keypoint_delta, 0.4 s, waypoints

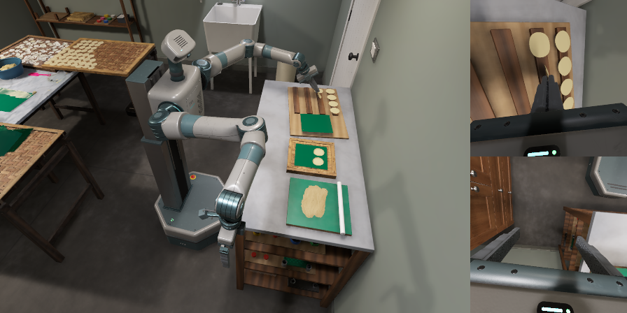R -26 921 441, 0 100 0, 26 0 96, 128. L 533 1034 1587, 60 80 -6, 79 -60 -8, 2. Base. Camera 1971, -1 72 69, 100 1 0

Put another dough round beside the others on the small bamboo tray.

R500500499500500501500500501 L466467366503495483497501488 B500500500
